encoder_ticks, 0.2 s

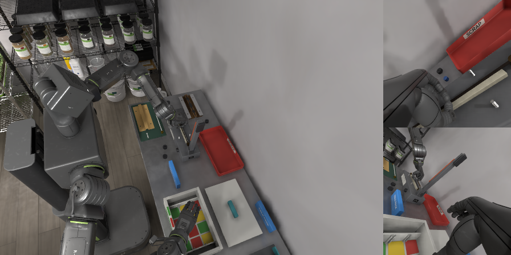R joints 119 119 -122 125 124 -47 -56, 365 -340 1041, 31 33 -89, 61 65 45, 81, tips 13 -11 103, 18 89 104, 3 89 105, -11 90 102, -24 88 86. L joints 93 43 -117 114 41 -65 97, 519 150 925, 0 -1 -100, -99 -11 0, 0, tips 14 -33 90, 16 -45 91, 5 -37 54, -9 -36 48, -19 -35 43. Torso joints 762. Base. Camera 232 -575 1978, 26 54 -80, 93 -35 7
3406,3398,662,3472,3459,1519,1407,81,13,-11,103,18,89,104,3,89,105,-11,90,102,-24,88,86,3109,2533,718,3349,2513,1310,3148,0,14,-33,90,16,-45,91,5,-37,54,-9,-36,48,-19,-35,43,762,0,0,2048

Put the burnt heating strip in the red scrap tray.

3406,3398,661,3472,3459,1519,1407,81,13,-10,104,18,89,104,3,89,105,-11,90,102,-23,88,86,3114,2535,721,3350,2519,1308,3144,0,15,-36,88,17,-42,90,5,-38,55,-9,-36,48,-18,-35,44,762,0,0,2048
